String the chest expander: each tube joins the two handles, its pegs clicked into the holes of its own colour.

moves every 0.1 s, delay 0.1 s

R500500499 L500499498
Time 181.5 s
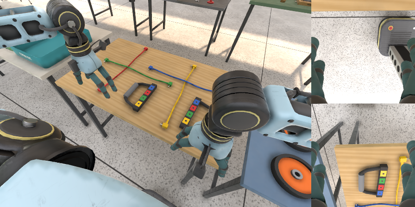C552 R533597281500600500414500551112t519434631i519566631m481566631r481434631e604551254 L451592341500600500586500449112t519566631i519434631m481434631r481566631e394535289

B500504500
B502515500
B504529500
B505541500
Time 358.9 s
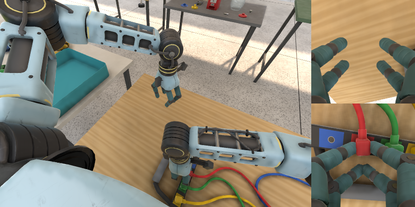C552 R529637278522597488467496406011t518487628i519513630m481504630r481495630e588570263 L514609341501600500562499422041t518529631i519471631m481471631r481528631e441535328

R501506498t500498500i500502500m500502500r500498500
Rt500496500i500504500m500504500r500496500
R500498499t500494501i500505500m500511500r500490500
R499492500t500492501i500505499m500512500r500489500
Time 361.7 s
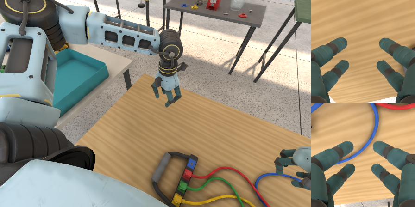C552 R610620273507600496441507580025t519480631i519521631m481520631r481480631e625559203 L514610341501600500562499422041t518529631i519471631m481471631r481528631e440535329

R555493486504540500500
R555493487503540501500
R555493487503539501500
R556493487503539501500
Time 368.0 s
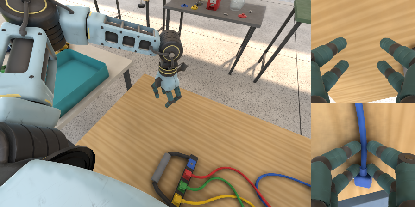C552 R650646263512598516557480579006t519490632i519512632m481511632r481489631e622562186 L514610341501600500562500422043t518530631i519471631m481470631r481529631e441535329

Rt500503499i500495499m500492499r500506499
Rt500504498i500495498m500495498r500504498
Rt500520489i500470483m500472483r500528484
R500501499t500534477i500454462m500455461r500545463
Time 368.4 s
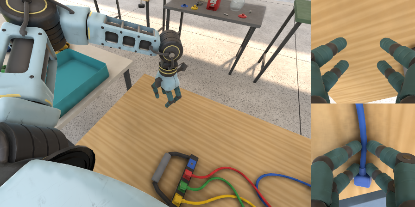C552 R650646263512598516557480580006t519490632i519512633m481509633r481489632e623562186 L514610341501600500562499422043t518530631i519471631m481470631r481529631e441535329

R500496499t500542464i500448441m500449440r500551442
R500490499501499500500
R498481500502497499500t500540467i500449446m500451445r500550447
R495474500503494498500t500536473i500452455m500453455r500547456
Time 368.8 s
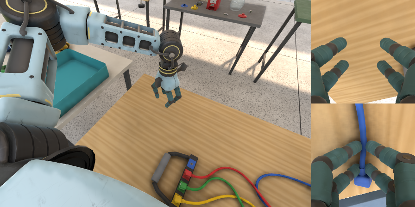C552 R650644262512598517557479580003t519491632i519511632m481508632r481490631e622561185 L514610341500600500562500422043t518530631i519471631m481470631r481529631e440535329

R489465501506486497500t500532479i500456465m500458465r500543466
R482460503509478495500t500527483i500462473m500463473r500537474
R475459505513471495500t500526485i500463476m500465476r500535477
R469464506514467495500t500530481i500459469m500460469r500540470
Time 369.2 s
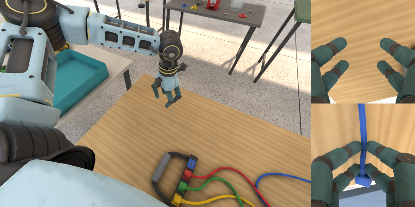C552 R648635263513596524545473585004t519491632i519511632m481508632r481490632e620558180 L514610341500600500562500422043t518530631i519471631m481470631r481529631e440535329

R462474508515465496500t500533477i500455463m500456462r500544464
R456484510515464498500t500536473i500452456m500453455r500547457e492495482
R453491511514464500500t500539469i500450449m500451448r500549450e494499487
R452493512514463501500t500541465i500448442m500450441r500551443e497501493
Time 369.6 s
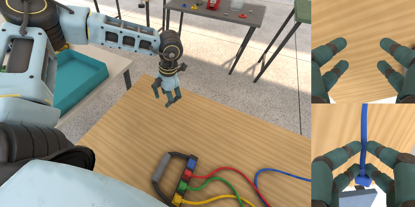C552 R637625266505591542510458590004t519491632i519511632m481508632r481490632e617554172 L514610341500600500562500422043t518530631i519471631m481470631r481529631e440535329

R452494513513463502500e499502500
R453494513512463503500
R454495512511463505500 L499500499500501500500
R455495512510463506500 L501499497500503500500
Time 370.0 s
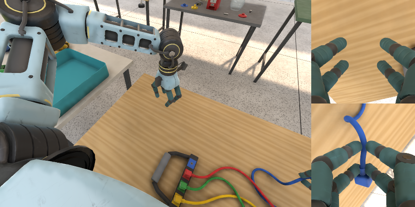C552 R621623271484584552475445580003t519491632i519511632m481508632r481490631e616553170 L514609341500600500562500422043t518530631i519471631m481470631r481529631e440535329

R455495513509462507500 L506498490500510498500
R455495513508462507500 L512496482501518497500
R456494513507462507500t500538470i500450450m500452450r500549451e515510534 L518495474501527495500
R457494513507462507500t500534476i500454460m500455460r500545461e514510540 L522494468501533494500
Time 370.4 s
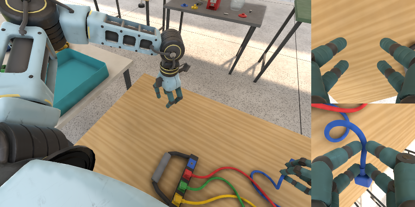C552 R604621275454576546447434554003t519491632i519511632m481508632r481490631e620557178 L516608337502600500552499414043t518530631i519471631m481470631r481529631e442534329

R458494513506462507500t500530481i500459469m500460469r500540470 L524493465501537493500
R458495513504462507500t500525486i500465478m500467477r500534478 L525492464502538492500
R458495513503462507500t500526485i500463476m500465476r500535477 L525492464503538492500e513496501
R458495513502462507500t500524487i500466479m500467479r500533480 L525493464503538492500
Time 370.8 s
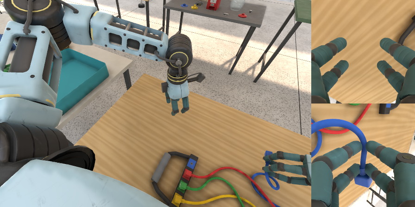C552 R592620279434569529437428528004t519491632i519511632m481508632r481490632e623560189 L524607328509600500519498402043t518530631i519471631m481470631r481529631e444534330

R458494512501462507500 L525493464504537492500
R459494512500462507500m500467478r500533479 L524493463505537492500
R459495512499462506500 L525492464506537492500
R459495513499462505500t500526485i500463476m500465475r500536476e483509572 L524493463506537492500
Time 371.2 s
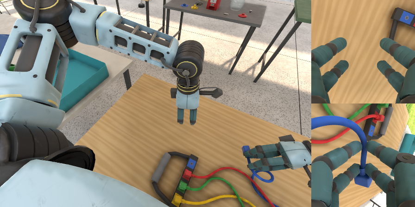C552 R577618283422562494438422496004t519491632i519511632m481508632r481490632e623566214 L533604315518598499471504404043t518530631i519471631m481470631r481529631e451533330

R459495513499462505500t500524486i500466478m500467478r500533479e476508573 L525492464507537492500
R460495512499463504500t500528483i500461472m500462472r500538473e471505570 L524493464507536492500
R466496510499468503500t500531479i500457466m500458466r500542467e470505559 L521494469507531493500
R473496507499475502500t500535475i500453459m500455459r500546460e473503546 L516495476505524494500
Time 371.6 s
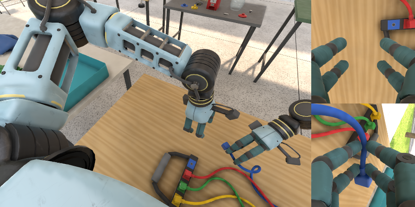C552 R565617286427558464448419475004t519491632i519511632m481508632r481490632e618568232 L541602304525597498439514422043t518530631i519471631m481470631r481529631e457533330

R483497504499485501500t500531480i500458467m500459467r500541468 L509497485503515496500
R491499501t500526485i500464476m500466476r500535477 L505498492
Rt500524487i500466479m500468479r500533480
L500499498
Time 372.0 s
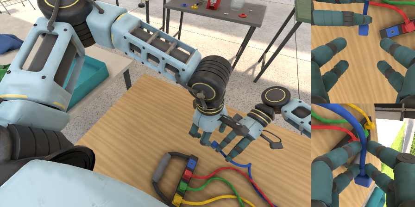C552 R559616287436556448456417465004t519491632i519511632m481508632r481490632e611569243 L546601298529596497425521437043t518530631i519471631m481470631r481529631e461532329

Rr500533479
Rm500467478
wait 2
L498500500
hold
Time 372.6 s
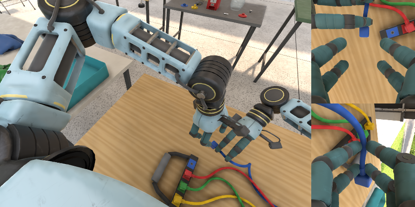C552 R559616287436556448456417465004t519491632i519511632m481508632r481490632e611569243 L546601298529596497425521438043t518530631i519471631m481470631r481529631e461532329

hold
hold
hold
L502508499500500504500t500495500i500504500m500505500r500495500
L505516499499500507500
